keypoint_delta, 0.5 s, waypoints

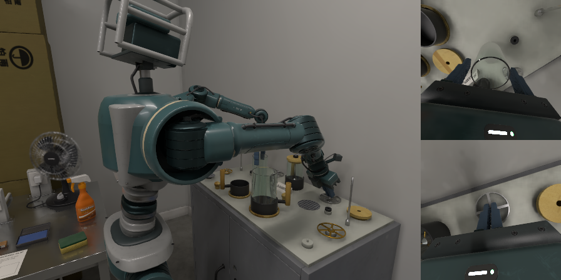R 467 449 909, 48 85 22, 41 -1 -91, 4. L 224 368 1114, 0 100 0, 47 0 88, 85. Base. Camera 487, -1 23 97, 100 2 0

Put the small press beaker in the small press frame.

R500500500502500496498500504 L501500500487501480509500520 B500500500
